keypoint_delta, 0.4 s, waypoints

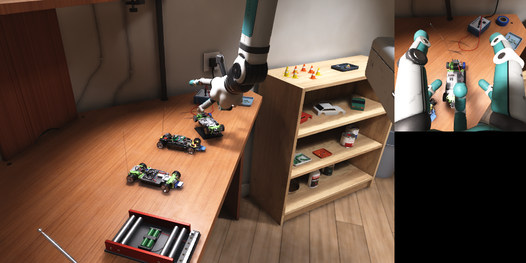R 54 363 902, -30 63 71, 74 62 -24, 96, tips 0 -97 144, 88 -28 145, 30 41 147, 13 -17 93, -48 -16 147. Camera 475, 0 46 89, 100 1 0

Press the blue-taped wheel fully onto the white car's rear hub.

R544485466495484505497496511t500500500i500500500m500500500r500501500l500499501
